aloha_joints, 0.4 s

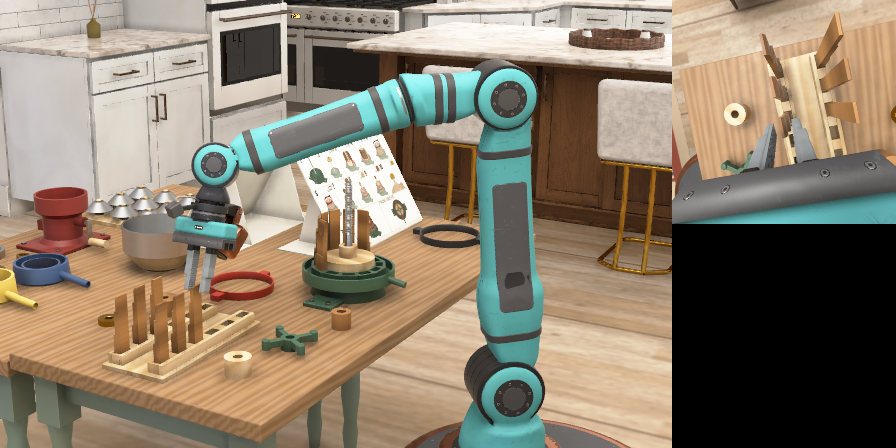R joints -29 -1 109 17 62 119, 568 347 139, 4 32 -95, 99 -12 0, 23. Camera -358 1987 798, 35 -89 -28, -93 -37 0
[-0.505, -0.023, 1.901, 0.298, 1.084, 2.083, 0.21]

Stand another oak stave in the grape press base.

[-0.505, -0.024, 1.908, 0.298, 1.072, 2.079, 0.00]
